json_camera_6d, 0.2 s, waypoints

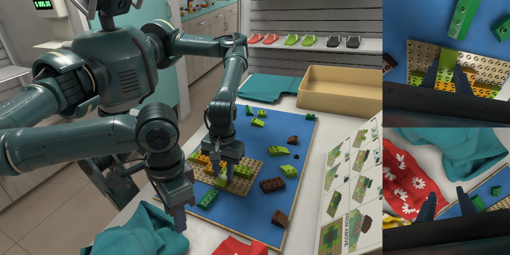R -32 175 482, 9 84 53, -48 -43 76, 40. L 93 138 714, 9 84 53, -85 -21 48, 30. Base. Camera 543, -9 -84 -53
{"right": {"position": [-0.032, 0.175, 0.482], "rotation": [-0.871, 0.326, -0.368, -0.483, -0.429, 0.763], "gripper": 0.040}, "left": {"position": [0.093, 0.138, 0.714], "rotation": [-0.516, 0.495, -0.699, -0.852, -0.214, 0.478], "gripper": 0.030}, "base": [0.000, 0.000, 0.000]}

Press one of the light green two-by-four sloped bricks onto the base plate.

{"right": {"position": [-0.032, 0.175, 0.482], "rotation": [-0.871, 0.327, -0.368, -0.483, -0.429, 0.763], "gripper": 0.040}, "left": {"position": [0.093, 0.138, 0.715], "rotation": [-0.517, 0.495, -0.698, -0.852, -0.216, 0.477], "gripper": 0.000}, "base": [0.000, 0.000, 0.000]}
